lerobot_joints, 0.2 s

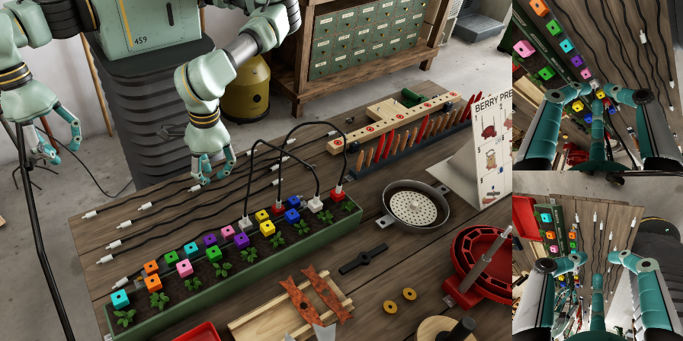R joints 91 71 -70 126 -123 117 41, 407 -324 300, 21 10 -97, -89 43 -14, 37, tips 0 -26 146, 23 13 147, -23 14 146. L joints 98 2 -102 73 -109 98 -141, 533 -50 205, 0 0 -100, -100 1 0, 22, tips 0 19 147, 17 -10 147, -17 -10 147. Torso joints 369. Base. Camera 1104 -267 802, -62 36 -70, 51 86 0
{"right_j1.pos": 90.8, "right_j2.pos": 71.1, "right_j3.pos": -69.8, "right_j4.pos": 126.2, "right_j5.pos": -123.0, "right_j6.pos": 116.6, "right_j7.pos": 41.4, "right_grip.pos": 26, "right_thumb_x.pos": 0.0, "right_thumb_y.pos": -26.1, "right_thumb_z.pos": 146.3, "right_index_x.pos": 22.9, "right_index_y.pos": 13.2, "right_index_z.pos": 146.5, "right_middle_x.pos": -22.8, "right_middle_y.pos": 13.6, "right_middle_z.pos": 146.3, "left_j1.pos": 98.0, "left_j2.pos": 1.9, "left_j3.pos": -101.6, "left_j4.pos": 73.1, "left_j5.pos": -109.1, "left_j6.pos": 97.5, "left_j7.pos": -140.5, "left_grip.pos": 16, "left_thumb_x.pos": 0.0, "left_thumb_y.pos": 19.2, "left_thumb_z.pos": 146.6, "left_index_x.pos": 16.5, "left_index_y.pos": -9.7, "left_index_z.pos": 146.9, "left_middle_x.pos": -16.6, "left_middle_y.pos": -9.7, "left_middle_z.pos": 146.7, "t1.pos": 369.4, "forward.pos": 0.0, "left.pos": 0.0, "turn_left.pos": 0.0}

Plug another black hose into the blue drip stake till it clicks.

{"right_j1.pos": 90.4, "right_j2.pos": 71.9, "right_j3.pos": -69.7, "right_j4.pos": 125.9, "right_j5.pos": -122.7, "right_j6.pos": 116.1, "right_j7.pos": 40.8, "right_grip.pos": 26, "right_thumb_x.pos": 0.0, "right_thumb_y.pos": -26.1, "right_thumb_z.pos": 146.3, "right_index_x.pos": 23.1, "right_index_y.pos": 13.2, "right_index_z.pos": 146.5, "right_middle_x.pos": -22.9, "right_middle_y.pos": 13.7, "right_middle_z.pos": 146.3, "left_j1.pos": 98.0, "left_j2.pos": 1.1, "left_j3.pos": -101.8, "left_j4.pos": 72.4, "left_j5.pos": -109.0, "left_j6.pos": 97.7, "left_j7.pos": -140.6, "left_grip.pos": 16, "left_thumb_x.pos": 0.0, "left_thumb_y.pos": 19.0, "left_thumb_z.pos": 146.9, "left_index_x.pos": 16.8, "left_index_y.pos": -10.0, "left_index_z.pos": 147.0, "left_middle_x.pos": -16.3, "left_middle_y.pos": -9.2, "left_middle_z.pos": 146.9, "t1.pos": 369.4, "forward.pos": 0.0, "left.pos": 0.5, "turn_left.pos": 0.0}
